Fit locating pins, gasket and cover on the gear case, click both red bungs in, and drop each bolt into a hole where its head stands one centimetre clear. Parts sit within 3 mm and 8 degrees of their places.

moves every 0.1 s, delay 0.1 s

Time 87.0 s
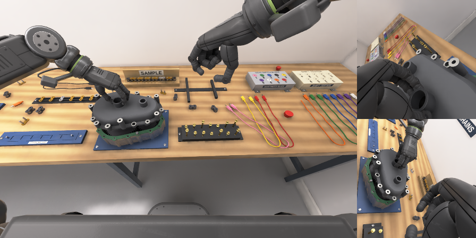C553 R516545308500600500421500561013t514521590i514557591m505537562r492534556l482532550e606516275 L450583328505600500400505501027t512481604i520441605m504442605r492464547l482465543e380547272 E500553

L500510492500497499500
L500510492500497499500
L500508494
hold
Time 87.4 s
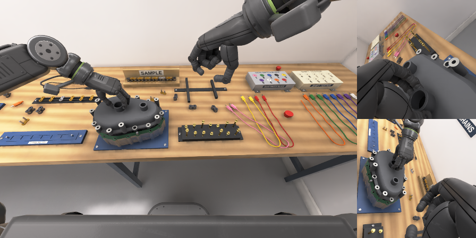C553 R516545308500600500421500561013t514521590i514557591m505537562r492534556l482532550e606516276 L449587326506600500400506497027t512481604i520441605m504442605r492464547l482465543e379549269 E500553

L501500498501499500500
hold
hold
hold
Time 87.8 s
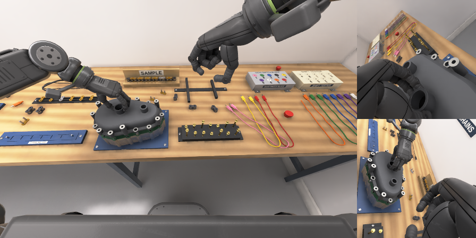C553 R516545308500600500421500561013t514521590i514557591m505537562r492534556l482532550e606516276 L450588326506600501400506496027t512481604i520441605m504442605r492464547l482465543e379549269 E500553

L501499498t502479494m501509497r500499499
L500501498
L500503498t501480494
L500504499
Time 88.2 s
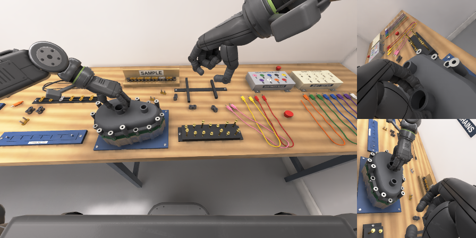C553 R516545308500600500421500561013t514521590i514557591m505537562r492534556l482532550e606516276 L449589326506600501400506496027t512481604i520441605m505441605r492464547l482465543e379550268 E500553

L501504499
L501504499t502481495i498512497m501509497
L501504498
L501504498
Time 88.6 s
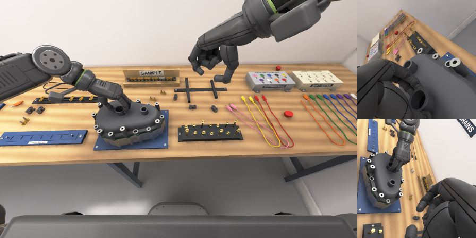C553 R516545308500600500421500561013t514521590i514557591m505537562r492534556l482532550e606516276 L449591326506600501400506496027t512481604i520441605m506441605r492463547l482465543e379550269 E500553

hold
L501498500i499510498m500506498
L501497500
hold
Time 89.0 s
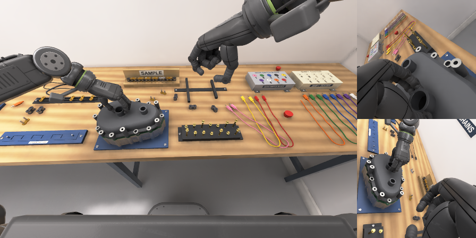C553 R516546308500600500421500561013t514521590i514557591m505537562r492534556l482532550e606516276 L449591326507600501400507496027t512482605i520442605m506442605r492463547l482465543e379550269 E500553

hold
hold
hold
L501498498t503479493i498512496m499508497
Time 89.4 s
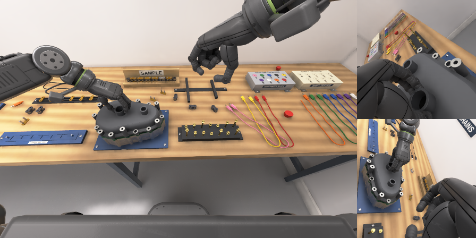C553 R516545308500600500421500561013t514521590i514557591m505537562r492534556l482532550e606516276 L449591326506600501400506496027t512481604i520441606m506442605r492463547l482465543e379550269 E500553

L501496498t503478493
L501494499m499509497
L501491499
L501491499
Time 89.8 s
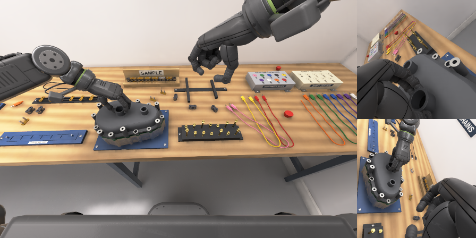C553 R516545308500600500421500561013t514521590i514557591m505537562r492534556l482532550e606516275 L449590326506600501400506496027t513480604i519440605m505441605r492463547l482465543e379550269 E500553

L501492498
hold
hold
hold
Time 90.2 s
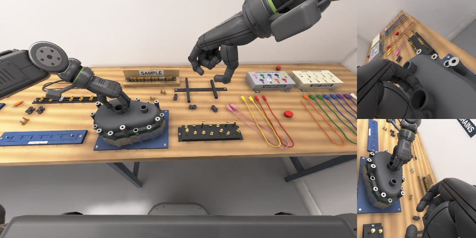C553 R516545308500600500421500561013t514521590i514557591m505537562r492534556l482532550e606516276 L450588326506600501400506496027t513480604i519440605m505441605r492463547l482465543e379550269 E500553

hold
L500499500500500499500t502480494
L499501500
L499503500
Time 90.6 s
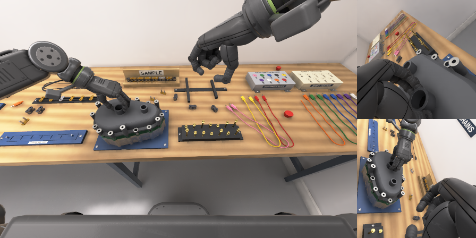C553 R516545308500600500421500561013t514521590i514557591m505537562r492534556l482532550e606516276 L449588326507600501400507496027t513480604i519440605m505441605r492463547l482465543e379550269 E500553

L500504499t502481495m500509497
L501505499
L501505499
L501504499
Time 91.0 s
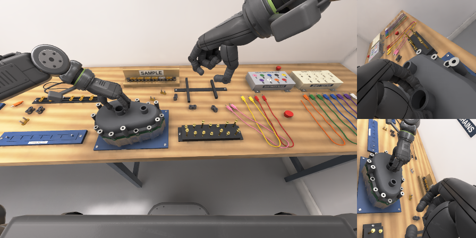C553 R516545308500600500421500561013t514521590i514557591m505537562r492534556l482532550e606516276 L449591326507600501400507496027t513481604i519441605m505442605r492463547l482465543e379551269 E500553

L500502499
hold
hold
Lt501482495i499511497m500507497
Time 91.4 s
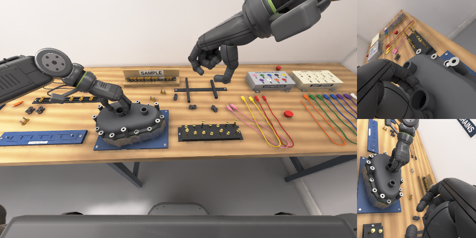C553 R516545308500600500421500561013t514521590i514557591m505537562r492534556l482532550e606516276 L449592326507600501400507496027t513481604i519441605m505442605r492463547l482465543e378551269 E500553

L501499499t500491498i499505499m500503499
Lt501500500i500499500m500500501
Lt500501500m500499500
Lt500504500i500498500m500497500
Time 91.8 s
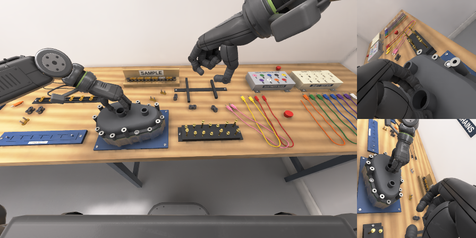C553 R516545308500600500421500561013t514521590i514557591m505537562r492534556l482532550e606516276 L449592326507600501400507496027t514480604i519440605m505442606r492463547l482465543e378551269 E500553

Lt500505500i500496500m500496499r500501501l500500501
Lt500506500i500494500m500494500r500502502
Lt499507500i500493500m500492500r500501502l500502504
Lm500494500r500501505l500501503
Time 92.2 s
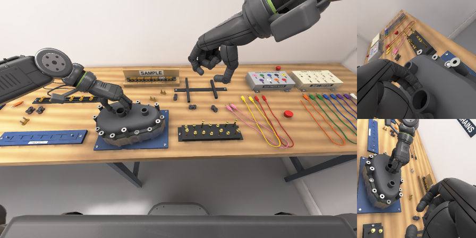C553 R516545308500600500421500561013t514521590i514557591m505537562r492534556l482532550e606516276 L449592326507600501400507496040t513487604i519434605m505435605r492465548l482466544e378551269 E500553

Ll501502503
Lt500501500i501499500l501501503
L500498499r500500502
L500496499
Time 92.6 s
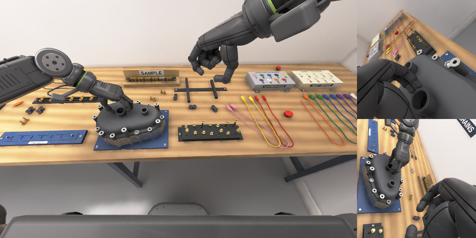C553 R516545308500600500421500561013t514521590i514557591m505537562r492534556l482532550e606516276 L449592326507600501400507496046t513490604i520431605m505432605r492465553l482468548e378551269 E500553

L500491499r500500502l500500501
L500487499l500500501
L501485499l500500501
L501486499r500501501
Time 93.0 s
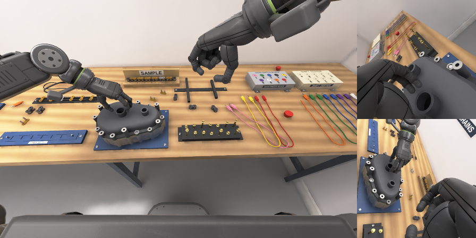C553 R516545308500600500421500561013t514521590i514557591m505537562r492534556l482532550e606516276 L449588326507600501400507496046t513490604i520431605m505432605r492466555l482468549e378550269 E500553

L501490499
L500494499
hold
hold
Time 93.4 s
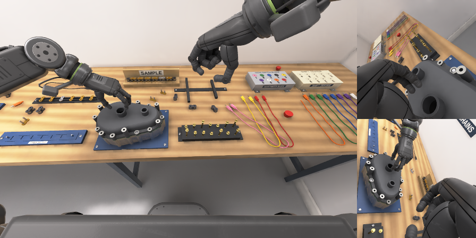C553 R516545308500600500421500561013t514521590i514557591m505537562r492534556l482532550e606516276 L449586326507600501400507496046t513490604i520431605m505432605r492466555l482468550e379549269 E500553

hold
Ri500501501
Rt500497504i500504505m499500504
Rt500488511i501515512m499505520
Rt501476513i503525512m499525537
Rt499474508i503526506m500545536
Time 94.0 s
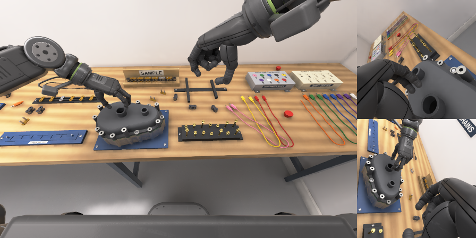C553 R516545308500600500421500561036t515509601i515573604m504542585r492534556l482532550e606516276 L449586326507600501400507496046t513490604i520431605m505432605r492466555l482468550e379549269 E500553

Rt499481502i505515501m501546521
Rt498491499i504506499m501531505
Rt499496500
Rt499498500
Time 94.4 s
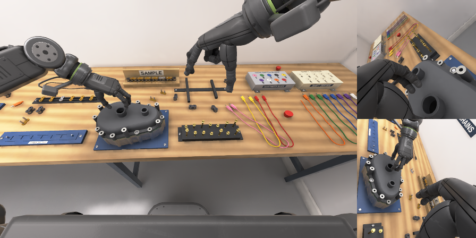C553 R516545308500600500421500561081t513491603i520589604m505588605r492534556l482532550e606516276 L449586326507600501400507496046t513490604i520431605m505432605r492466555l482468550e379549269 E500553

hold
hold
R506500500500501500500t500507501i500497501m500496500 L499495500500496500500
R512502502500502500500t500512501i500491501m500490500 L496489502500491500500
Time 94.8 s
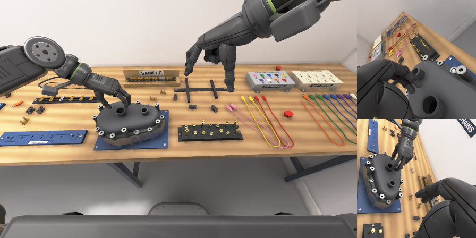C553 R516545308500600500421500561081t512491603i520588605m505589605r492534556l482532550e607517276 L449586326507600501400507495046t513490604i520431605m505432605r492466555l482468550e379549269 E500553

R525504506500503500500t500512501i500488501m500487500 L489481507500483501500
R536506509500504500500i500490499m500487500 L481476513499476502500
R547509513500504500500t500505500i500491499m500489500 L470475521499471502500
R554511515500504500500i500496500m500495501 L460477528499468502500e496493489
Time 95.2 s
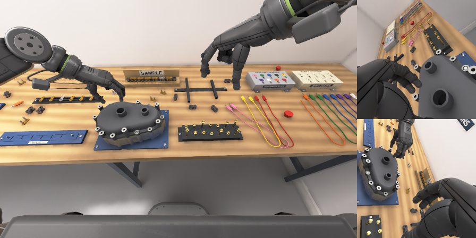C553 R527548311500600500424500564057t512504606i520574605m505573605r492534556l482532550e614523271 L442578331505600501405505470046t513490604i520431605m505432605r492466555l482468550e377548265 E500553

R559513517t500503498i500495500m500497500 L453482533499467502500e497493491
R561515518500503499500t500498500m500498500 L449486535499467502500
R563516518500503499500t500507500i500493500m500494499r500500499l501501499 L448491535499468502500
R563517519500503499500t500504500i500499500m500499500r501500500l501500500 L450494534499468502500
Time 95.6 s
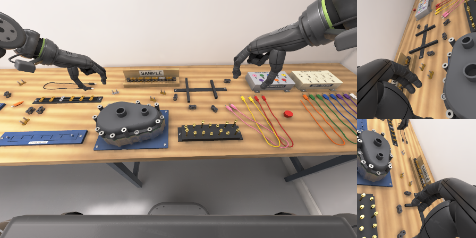C553 R548553318499600500426500567051t512505605i520568605m505568605r492534555l482533550e623535261 L425573344503600501424503435046t513490604i520431605m505432605r492466555l482468550e376546263 E500553

R564519519500503499500t501508500i500497500m500498500r500500499l500500499 L458497529499468502500
R564521519501503499500t500501500i500503500m500502500r500500501l500500501 L467499523499469502500
R564522518501503499500i500502500l500501500 L478501515500475502500
R563524518500503499500l501500500 L487501508500482502500
